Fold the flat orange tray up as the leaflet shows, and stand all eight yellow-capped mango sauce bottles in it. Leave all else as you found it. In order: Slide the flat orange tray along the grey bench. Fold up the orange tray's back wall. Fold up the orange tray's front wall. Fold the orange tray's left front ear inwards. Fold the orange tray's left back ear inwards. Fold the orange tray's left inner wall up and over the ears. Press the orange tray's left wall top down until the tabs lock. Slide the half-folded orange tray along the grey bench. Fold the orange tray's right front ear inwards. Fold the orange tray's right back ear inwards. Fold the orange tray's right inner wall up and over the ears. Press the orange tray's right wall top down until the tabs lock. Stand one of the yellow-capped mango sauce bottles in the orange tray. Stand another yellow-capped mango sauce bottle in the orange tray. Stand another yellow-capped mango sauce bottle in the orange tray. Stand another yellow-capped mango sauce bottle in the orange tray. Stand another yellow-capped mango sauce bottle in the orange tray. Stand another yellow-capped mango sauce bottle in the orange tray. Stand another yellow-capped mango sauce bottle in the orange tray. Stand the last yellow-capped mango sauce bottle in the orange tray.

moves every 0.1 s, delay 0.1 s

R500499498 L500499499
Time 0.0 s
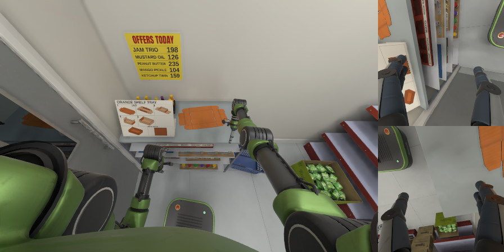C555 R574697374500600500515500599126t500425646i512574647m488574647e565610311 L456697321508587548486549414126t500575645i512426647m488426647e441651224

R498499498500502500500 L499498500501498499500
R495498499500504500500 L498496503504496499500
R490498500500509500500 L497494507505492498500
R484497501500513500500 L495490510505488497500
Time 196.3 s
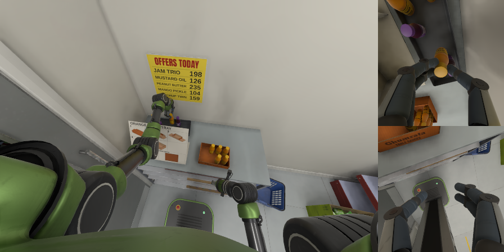C555 R546693280517598512591489461053t500464645i512534647m488534647e558638180 L460689413500600501548499588016t500519645i512487646m488484647e448631311

L522462482499504500500
L533472474500506500500t500490497
L541478469500508500500
L547483464500509500500
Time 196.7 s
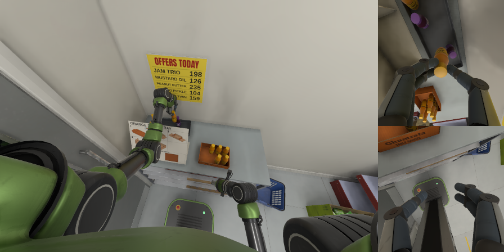C555 R546693280517598512591489461053t500464645i512534647m488534647e558638180 L468676407500600501553499585016t500519645i512488646m488484646e450634308

L550484462500510500500
L551485462500510500500
L551486462499510500500
L550486462499510500500
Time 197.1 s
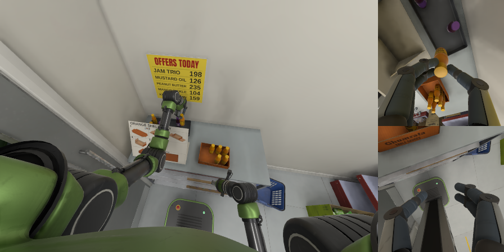C554 R546693280517598512591489461053t500464645i512534647m488534647e557638180 L486671395500600501563499578016t500519645i512488646m488484646e456639300

L550486461499510500500
L550485461500510500500
L550486460500510500500
L549489459500510500500
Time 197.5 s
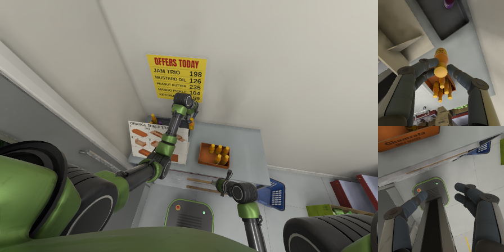C555 R546693280517598512591489461053t500464645i512534647m488534647e557638180 L503666381500600501572500570016t500519645i512488646m488484646e461641294

L548494457499510499500
L544501454499510499500
L541507452499510499500
L536515449500509500500
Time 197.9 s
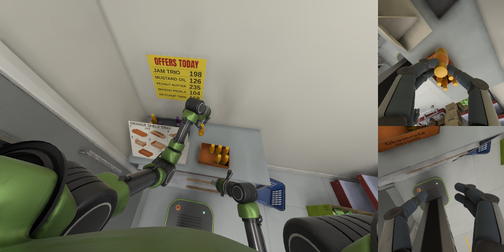C554 R546693280517598512591489461053t500464645i512534647m488534647e557638180 L520665367500600500580500561016t500519645i512488646m488484646e466643288

L531521448500509500500
L526527448500509500500
L523530449500508499500
L520533454500507499500
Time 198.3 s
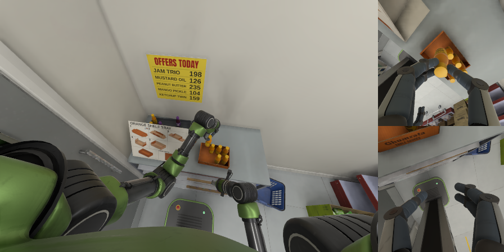C554 R546693281517598512591489461053t500464645i512534647m488534647e557638181 L531673349500600501586500551016t500519645i512488646m488484646e466647278

L517536460500506500500
L512541471500505500500
L507546481
L502547490
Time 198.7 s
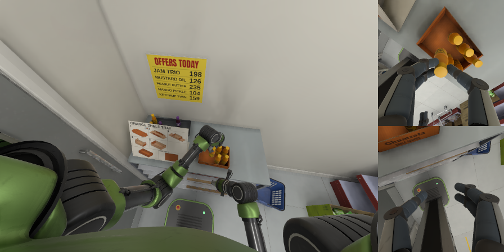C554 R546693281517598512591489461053t500464645i512534647m488534647e557638181 L537686337500600501589500545016t500519645i512488646m488484646e463650269

L500544496
L499535499
L499526499
L499518499
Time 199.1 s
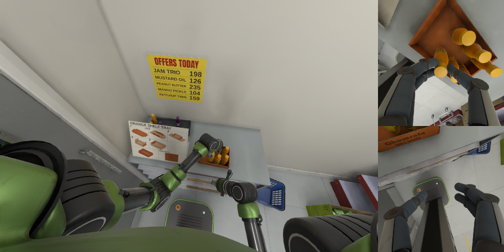C554 R546693281517598512591489461053t500464645i512534647m488534647e557638181 L538701335500600500589500545016t500519645i512488646m488484646e461651266

L499512499
L500507499
hold
hold
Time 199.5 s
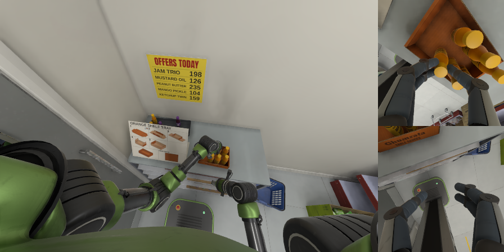C554 R546693281517598512591489461053t500464645i512534647m488534647e557638181 L538705335500600501589500545016t500519645i512488646m488485646e461652266

hold
Lt500495499i500504499m500505499
L499499500t500499500i500500501m500500501
L499495499t500501500i500498500m500498500
L499489499t500503500i500497500m500497500
L499479500t500504499i500496499m500497499
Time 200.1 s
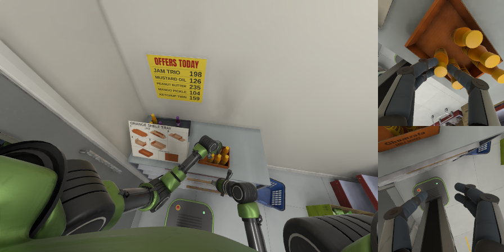C554 R546693281517598512591489461053t500464645i512534647m488534647e557638181 L538705335500600501589500545019t500520646i512486647m488483647e461651266

L499470501500501500500t500508500i500489500m500492500
L497468506t500515500i500481500m500484500
L495472512t500512500
L491482524500501501500t500508500m500490500
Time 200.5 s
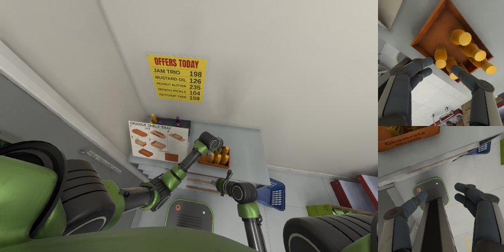C554 R546693281517598512591489461053t500464645i512534647m488534647e557638181 L538695336500600501590500544042t500531645i512473647m488472647e462651267

L488490535500502502500i500495500
L484496548500503502500
L481498556500504502500
L479499561500504503500
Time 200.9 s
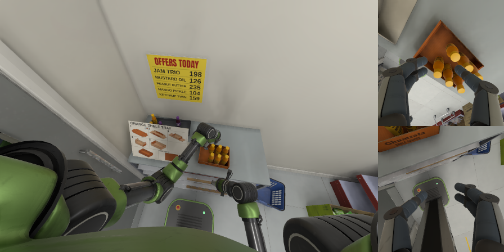C554 R546693281517598512591489461053t500464645i512534647m488534647e557638181 L533692349498600501591501542053t500536645i512466647m488466647e464649273

L478499563500505503500
L474499561500504503500
L470498558500504503500
L463498553501504503500
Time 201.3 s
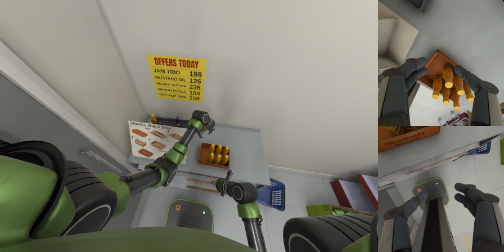C554 R546693281517598512591489461053t500464645i512534647m488534647e557638180 L525692371494600500593505537053t500536645i512465647m488466647e468643288

L457498549501504503500
L450499542501504502500
L445499536501504502500
L440499527500504502500
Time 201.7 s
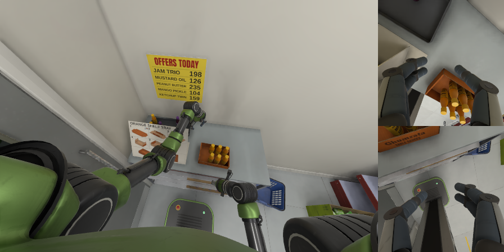C555 R546693280517598512591489461053t500464645i512534647m488534647e557638180 L510692388491600501594508532053t500536645i512465647m488466647e466636300

L437499520500503502500
L435499513500503502500
L434499509501503502500
L434499507501503502500
